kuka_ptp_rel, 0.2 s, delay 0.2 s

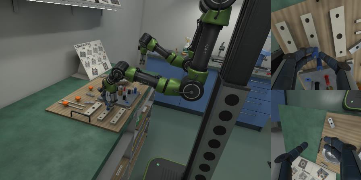R joints -3 -2 117 -58 -93 -117, 468 -338 204, 9 -33 -94, -24 91 -34, 42, tips 0 -30 145, 12 29 147, -12 29 147. L joints 1 -5 103 15 -61 156, 495 203 65, 0 0 -100, 94 -34 0, 11, tips 0 15 145, 12 -14 146, -12 -12 146. Torso joints 774. Base. Camera 142 983 560, 23 -88 -41, -94 -31 12

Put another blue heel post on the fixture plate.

R: GRIP(41.8)
L: PTP_REL {A1 -0.45, A2 0.44, A3 5.09, A4 2.00, A5 -6.41, A6 -2.55}
L: GRIP(0.0)
L: SET_thumb({thumb_x 0.0, thumb_y -11.3, thumb_z -6.2})
L: SET_index({index_x 0.0, index_y 10.1, index_z -4.7})
L: SET_middle({middle_x 0.0, middle_y 10.7, middle_z -5.2})
